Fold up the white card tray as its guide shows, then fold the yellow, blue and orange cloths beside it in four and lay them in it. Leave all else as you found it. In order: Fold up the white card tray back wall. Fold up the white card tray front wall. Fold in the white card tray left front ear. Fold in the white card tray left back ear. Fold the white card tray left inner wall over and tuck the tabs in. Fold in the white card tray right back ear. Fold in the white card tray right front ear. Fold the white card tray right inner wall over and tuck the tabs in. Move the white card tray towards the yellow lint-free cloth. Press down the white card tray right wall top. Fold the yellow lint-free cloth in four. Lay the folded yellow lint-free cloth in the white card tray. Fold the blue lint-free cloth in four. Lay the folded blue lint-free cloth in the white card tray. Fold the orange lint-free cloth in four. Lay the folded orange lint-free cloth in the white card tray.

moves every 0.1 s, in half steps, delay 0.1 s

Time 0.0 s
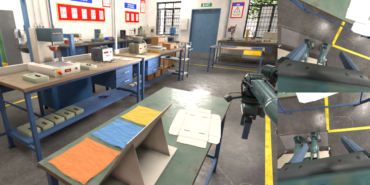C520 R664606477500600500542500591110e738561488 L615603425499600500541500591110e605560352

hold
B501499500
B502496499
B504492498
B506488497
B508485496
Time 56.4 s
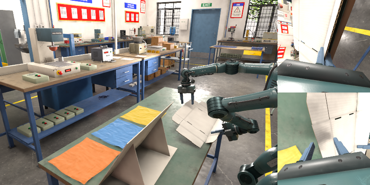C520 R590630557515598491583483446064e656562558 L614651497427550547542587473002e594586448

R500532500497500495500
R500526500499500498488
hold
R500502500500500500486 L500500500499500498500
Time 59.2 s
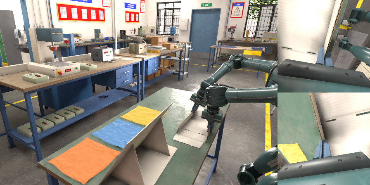C520 R599642552474595517580531448002e672555575 L611649499500600501584501445002e585567434

hold
R505506495497500495511
R513508491493500490521
R520510489492500485500
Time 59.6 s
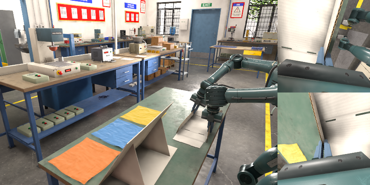C520 R600643551476596516580529448010e672555575 L611649499500600501584501445002e585567434

R522510488490500483519
R523510486488500482500
R523510486488500482508
R523512486488500482500
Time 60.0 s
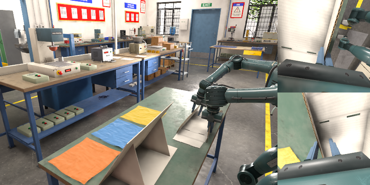C520 R604644549486599509583517446040e672557575 L611649499500600501584500445002e585567434

R520512487489498480505
R518512487490498483500
R518514488492500485500
R515514490493500490500
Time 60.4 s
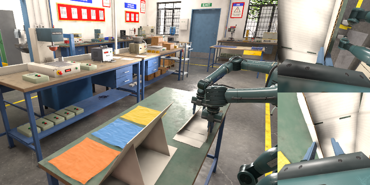C520 R607645546496600502584504446048e671559575 L611649499500600501584500445002e585567434

R513514491
R510516493
R510518493
R510518493
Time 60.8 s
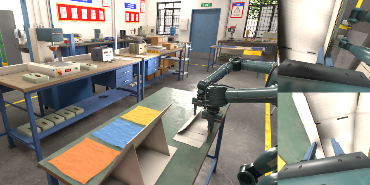C520 R608646546498600501584502445049e671560575 L611649499500600501584500445002e585567434

hold
hold
hold
hold
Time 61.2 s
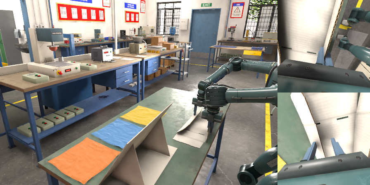C520 R609647545497600501584503446049e671560575 L611649499500600501584500445002e585567434

hold
R508516494
hold
hold
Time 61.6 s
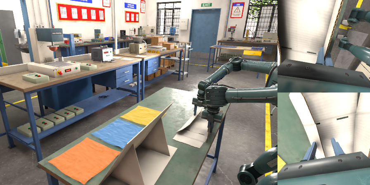C520 R609647545498600501584503446049e671560575 L611649499500600501584500445002e585567434

hold
hold
hold
hold
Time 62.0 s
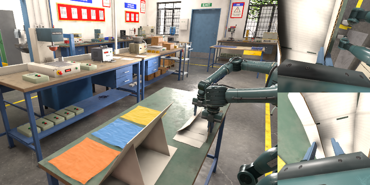C520 R609647545498600501584503446049e671560575 L611649499500600501584500445002e585567434

hold
hold
hold
hold
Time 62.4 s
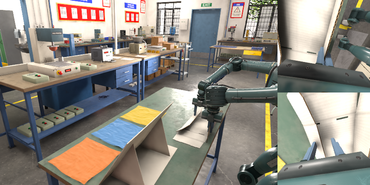C520 R609647545498600501584502446049e671560575 L611649499500600501584500445002e585567434

hold
hold
hold
hold
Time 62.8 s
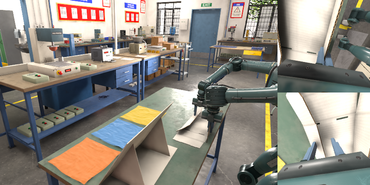C520 R609647545498600501584502446048e671560575 L611649499500600501584500445002e585567434

hold
R502504499
R498494501
R490488507
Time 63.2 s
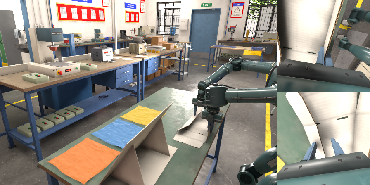C520 R609647545499600501584502446048e671560575 L611649499500600500584500445002e585567434

R482480512499498498492
R482466518499490498500
R485454523501480498488
R488454528500474500500
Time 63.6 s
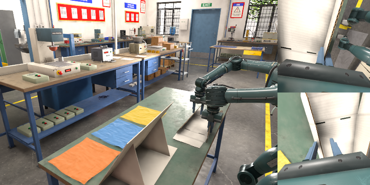C520 R605641549500600500587500450036e671559574 L611649499500600500583500445002e585567434

R492460529500472500492
R496468528500470500500
R498476529500470500496
R499484531500468500500
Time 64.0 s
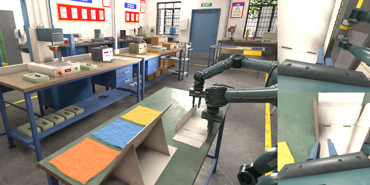C520 R604633554500600500595500469021e673555576 L611649499500600501584501445002e585567434

R498490535500468500496
R496496536500468500500
R496500536500468500495e503500503
R496502534500468500500e503502503
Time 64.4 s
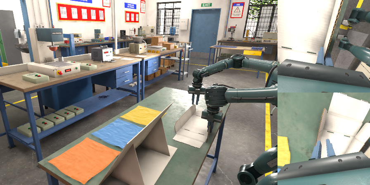C520 R604631562500600500600500493013e675555577 L611649499500600501584501446002e585567434

R496502534500466500497e505504504
R498502537500466500500e503504503
R498502537500468500500
R496502536502468501500
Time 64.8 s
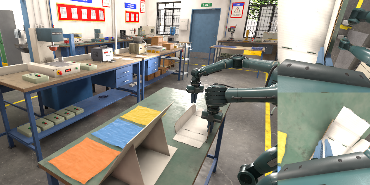C520 R603631570500600500598500517008e675556578 L611649499500600501584501446002e585567434

R496502536502468501492
R496502534500468500500
R498506530500466500500
R498514522500466500500
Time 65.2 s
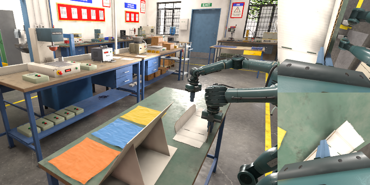C520 R603632577500600500592500540000e676557578 L611649499500600501584501446002e585567434

R499520518500466500500
R500524515502466501500
R501526513502466501500
R501530511500466500500
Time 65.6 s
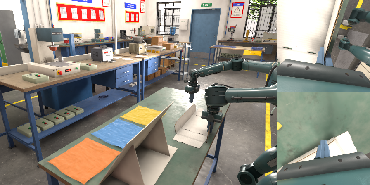C520 R603636581500600500578500562000e675560578 L611649499500600501584501446002e585567434

R500526508500468500500
R500516506500480500500
R499506502
hold
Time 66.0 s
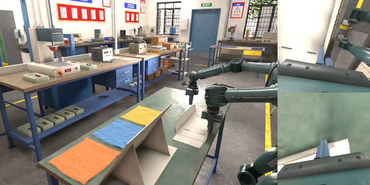C520 R603641583500600500565500576000e675563578 L611649499500600501584501445002e585567434

hold
R502516499500492500500
R505534497500484500500
R507542498500482500500
R507540496500484500500
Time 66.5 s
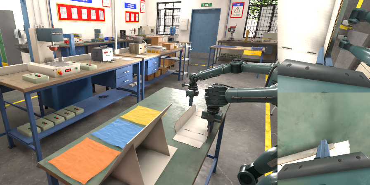C520 R604644582500600500561500579000e675565577 L611649499500600501584501446002e585567434

R518530488500488500500
R528518481
R530506483
R529502487
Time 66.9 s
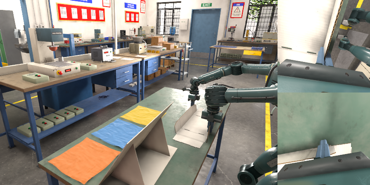C520 R607650580500600500554500584000e677568579 L611649499500600501584501445002e585567434

R529500487
R527500485
R525500478
R524500474
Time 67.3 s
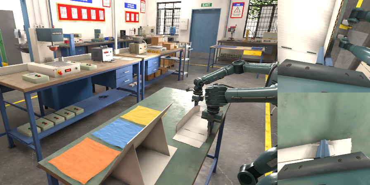C520 R613651577500600500554500584000e682566582 L611649499500600501583501445002e585567434

R519500468
R516500465e503486503
R510502457500500500500e496490499
R502502457
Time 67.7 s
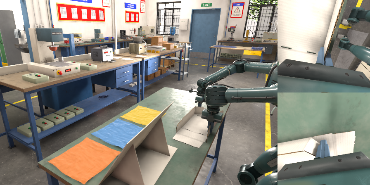C520 R617651571500600500554500584000e685564584 L611649499500600500583500444002e585567434

R495500459
R490498464
R485500467
R482500468
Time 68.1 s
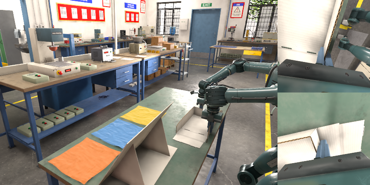C520 R617651562500600500554500584000e682564582 L611649499500600500584500445002e585567434

R477500473
R473500478
R472502482
R473502486
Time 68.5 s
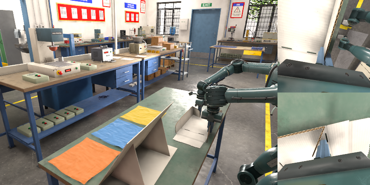C520 R612651556500600500554500584000e677565579 L611649499500600500584501446002e585567434

R474500490
R478500496
R488500499
R498500499
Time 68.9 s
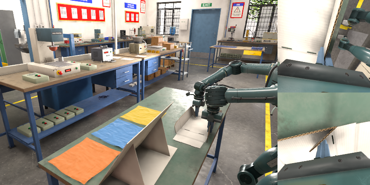C520 R607651554500600500554500584000e672566575 L611649499500600500584501446002e585567434

R516500502
R534500505
R544500506
R545500504
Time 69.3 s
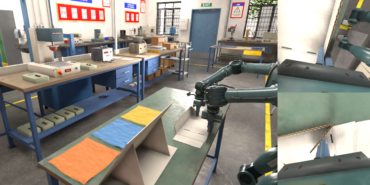C520 R610651554500600500554500584000e675565577 L611649499500600500584501446002e585567434

R549502497
R552502492
R553500490
R552500494e534486520
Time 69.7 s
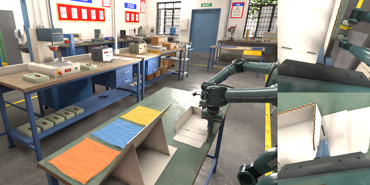C520 R620651554500600500554500584000e682564583 L611649499500600500584501446002e585567434

R557500512
R561500534
R562500547
R562502547
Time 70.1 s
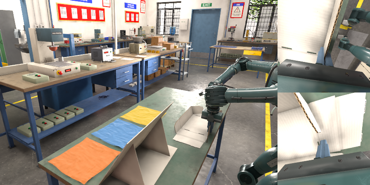C520 R632651556500600500554500584000e692561588 L611649499500600500584501446002e585567435

R565502535
R570500526
R571500520
R569500513
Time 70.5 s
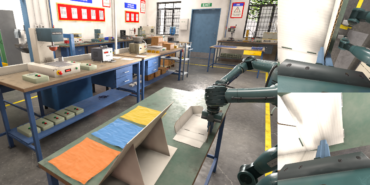C520 R646651564500600500554500584000e707561592 L611649499500600500584501446002e585567435

R565502485
R554500455e526494503
R523500448e490496499
R490500456
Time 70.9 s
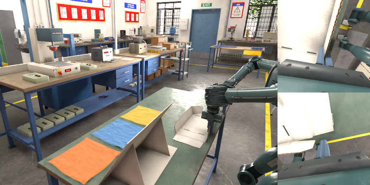C520 R660651561500600500554500584000e718560594 L611649499499600500584501446002e585567435

R474502459
R474500461
R482500476
R494500492
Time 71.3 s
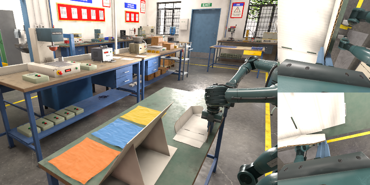C520 R656651552500600500554500584000e709561593 L611649499500600500584501446002e585567435

hold
hold
R484500498
R467500499
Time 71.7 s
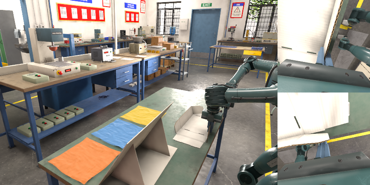C520 R656651551500600500554500584000e708561592 L611649499499600500584501446002e585567435

R464500510
R471500523
R474500526
R473500521
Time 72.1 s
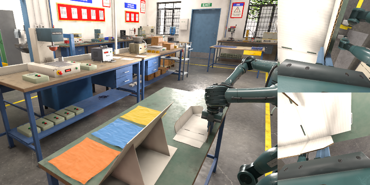C520 R649651553500600500554500584000e704561592 L611649499499600500584501446002e585567435

R468500516
R466500511
R463500506
R460500501
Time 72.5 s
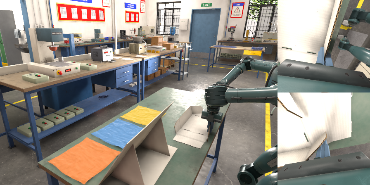C520 R642651557500600500554500584000e701561591 L611649499499600500585501447002e585567435

R458500494
R458500486
R462500479
R470500475
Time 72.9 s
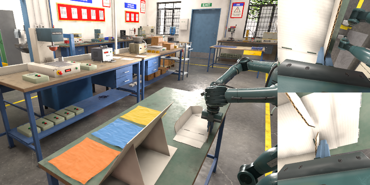C520 R633651555500600500554500584000e693562588 L611649499499600500584501446002e585567435

R475500472e467500484
R479500471e469494485
R483500470e475500487
R488500468e479504488
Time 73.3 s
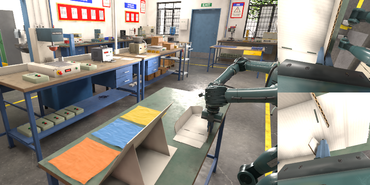C520 R628651549500600500554500584000e686562585 L611649499499600500584501446002e585567435

R495500467
R499500466
R504500470
R508500473
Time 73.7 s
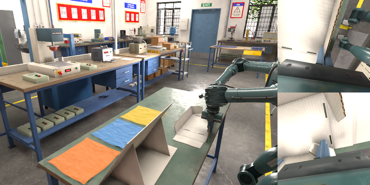C520 R627651542500600500554500584000e682563583 L611649499499600500584501446002e585567435

R507500483
R502500492
R501500496
R499498502
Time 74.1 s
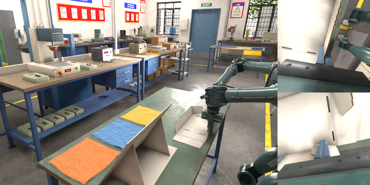C520 R628651539500600500554500584000e681563582 L611649499499600500584501446002e585567435

R497480526
R494458550
R503440561
R515438556
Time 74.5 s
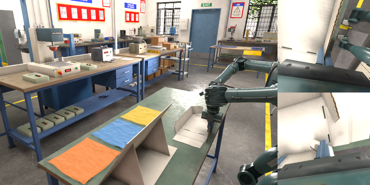C520 R627645546500600500554500584000e684561584 L611649499499600500584501446002e585567435

R513460533
R505486512
hold
hold
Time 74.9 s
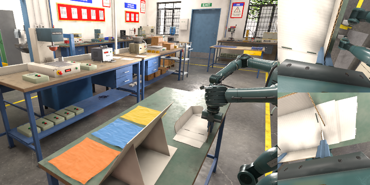C520 R630638552500600500554500584000e691556587 L611649499499600500584501446002e585567435

hold
hold
R511480528493506504500
R521462558483510510500
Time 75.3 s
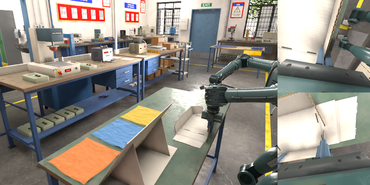C520 R630637552500600499554501584000e691556587 L611649499500600500584501446002e585567435

R529464573478512512500
R530480571478512512500
R530494571478512510500
R530502571478510510500e577508507
